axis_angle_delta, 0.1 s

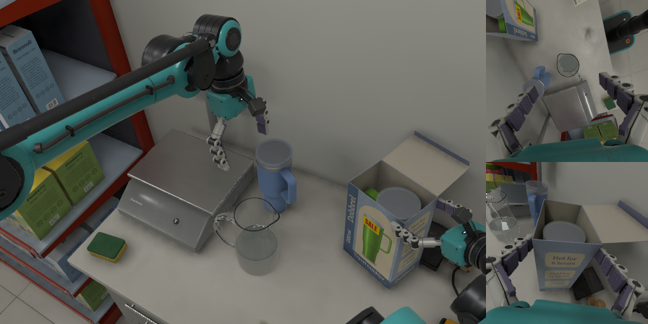R 787 -261 262, 49 77 -41, 84 -54 0, 114. L 648 86 430, -2 -15 -99, -99 14 0, 116. Camera 134 -275 1073, 55 40 -73, 52 -85 -7

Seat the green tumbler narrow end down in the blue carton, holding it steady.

right position: 0.7 0.5 -0.4; rotation: -0.23 0.12 -0.96 2.7; gripper: 7.4
left position: -0.1 -0.1 0.0; rotation: -0.01 -0.18 -0.98 0.1
